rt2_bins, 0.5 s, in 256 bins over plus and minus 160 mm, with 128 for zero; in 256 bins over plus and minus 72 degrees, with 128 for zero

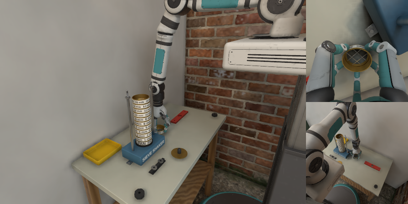R 534 45 25, 0 -1 -100, 100 0 0, 73, tips 0 -45 146, 42 -14 147, 26 36 146, -26 36 146, -42 -14 147. Base. Camera 20 763 543, 56 -74 -37, -81 -59 -4

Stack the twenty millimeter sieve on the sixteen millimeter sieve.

0 128 128 154 128 128 128 162 128 130 128 127 129 128 127 127 128 129 126 128 129 129 128 128 128 128
